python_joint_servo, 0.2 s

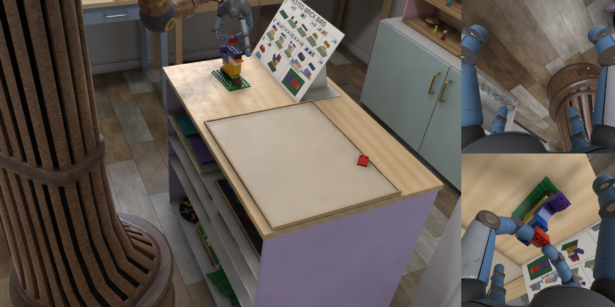R joints -34 32 44 80 -22 -103 25, 721 -174 952, -1 0 -100, 82 -57 -1, 25, tips 0 -22 162, 116 0 177, 0 23 162, -122 0 175. L joints -32 24 105 69 -26 -64 85, 429 493 640, 0 0 -100, 85 -53 0, 195, tips 0 110 179, 110 0 179, 0 -110 179, -110 0 179. Torso joints 572. Base. Camera -848 -930 1787, 71 33 -62, 46 -89 5
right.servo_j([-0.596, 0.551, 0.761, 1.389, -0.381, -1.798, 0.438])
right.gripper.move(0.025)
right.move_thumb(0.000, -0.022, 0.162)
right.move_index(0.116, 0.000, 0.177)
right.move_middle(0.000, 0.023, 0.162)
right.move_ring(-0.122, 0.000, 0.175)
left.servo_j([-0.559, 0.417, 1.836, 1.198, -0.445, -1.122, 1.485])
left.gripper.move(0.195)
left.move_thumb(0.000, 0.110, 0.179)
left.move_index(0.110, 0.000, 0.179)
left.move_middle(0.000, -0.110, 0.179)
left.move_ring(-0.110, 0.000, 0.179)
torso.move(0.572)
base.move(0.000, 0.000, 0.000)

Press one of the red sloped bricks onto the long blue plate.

right.servo_j([-0.597, 0.544, 0.762, 1.379, -0.372, -1.775, 0.441])
right.gripper.move(0.011)
right.move_thumb(0.000, -0.008, 0.152)
right.move_middle(0.000, 0.000, 0.145)
right.move_ring(-0.123, 0.000, 0.174)
